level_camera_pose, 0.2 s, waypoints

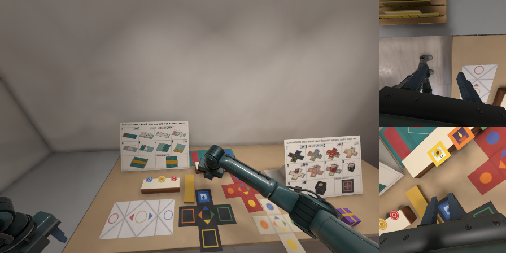R 95 538 428, -1 96 29, 94 11 -32, 22. L -397 490 126, 1 100 0, 20 -1 98, 65. Base. Camera 1432, 0 50 87, 100 0 0
R524635357499596529594511468022 L401622282501600500520499598065 B500500500

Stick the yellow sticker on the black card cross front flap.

R524634358499594533598507483022
